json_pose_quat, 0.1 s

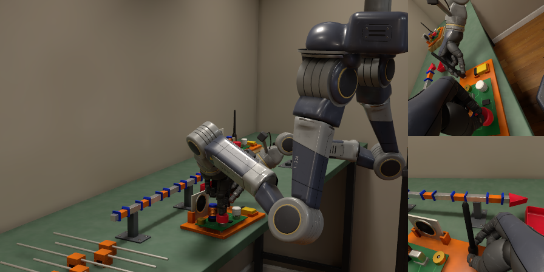R 430 -47 46, 7 64 -77, 99 -11 0, 4, tips 14 33 124, 15 61 125, 7 45 63, -10 43 56, -22 41 51. L 367 113 67, 1 -2 -100, -19 98 -2, 0, tips 15 -39 124, 16 -55 126, 7 -44 74, -10 -41 66, -22 -39 60. Base. Camera -262 1385 533, 47 -86 -19, -88 -48 1
{"right": {"position": [0.430, -0.047, 0.046], "rotation": [0.227, -0.701, -0.627, -0.254], "gripper": 0.004, "thumb": [0.014, 0.033, 0.124], "index": [0.015, 0.061, 0.125], "middle": [0.007, 0.045, 0.063], "ring": [-0.010, 0.043, 0.056], "little": [-0.022, 0.041, 0.051]}, "left": {"position": [0.367, 0.113, 0.067], "rotation": [0.004, -0.098, 0.995, -0.009], "gripper": 0.000, "thumb": [0.015, -0.039, 0.124], "index": [0.016, -0.055, 0.126], "middle": [0.007, -0.044, 0.074], "ring": [-0.010, -0.041, 0.066], "little": [-0.022, -0.039, 0.060]}, "base": [0.000, 0.000, 0.000]}

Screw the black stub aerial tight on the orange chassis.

{"right": {"position": [0.431, -0.048, 0.044], "rotation": [0.219, -0.719, -0.605, -0.261], "gripper": 0.000, "thumb": [0.022, 0.060, 0.113], "index": [0.021, 0.035, 0.114], "ring": [-0.011, 0.043, 0.055], "little": [-0.021, 0.041, 0.051]}, "left": {"position": [0.368, 0.114, 0.055], "rotation": [0.001, -0.097, 0.995, 0.000], "gripper": 0.007, "thumb": [0.015, -0.036, 0.125], "index": [0.014, -0.073, 0.126], "middle": [0.007, -0.043, 0.074]}}
